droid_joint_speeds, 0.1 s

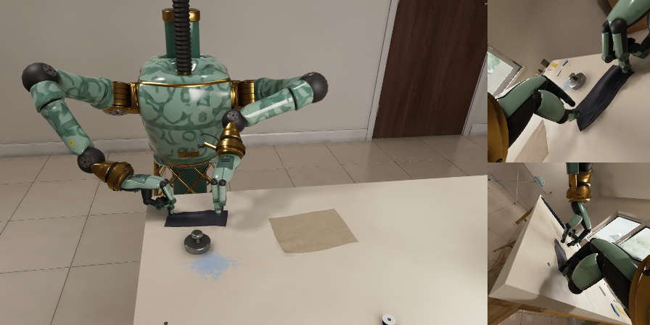R joints 128 36 24 113 -101 26 17, 413 -48 9, 26 44 -86, 30 81 50, 0, tips 18 37 68, 15 40 104, 5 36 62. L joints 115 36 67 123 47 61 -90, 441 58 29, 25 -6 -97, -93 25 -26, 3, tips 12 -26 105, 13 -48 105, 5 -37 62. Torso joints 480. Camera 1127 -4 505, -87 14 -47, 15 99 2

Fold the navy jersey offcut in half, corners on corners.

[0.00, 0.00, 0.00, 0.00, 0.00, 0.00, 0.00, 1.00, 0.000, 0.000, 0.000, 0.000, 0.000, 0.000, 0.000, 0.000, 0.000, -0.02, -0.08, -0.02, -0.50, 0.46, -0.56, -0.63, 0.99, 0.000, 0.000, 0.000, 0.000, 0.000, 0.000, 0.000, 0.000, 0.000, 0.000]
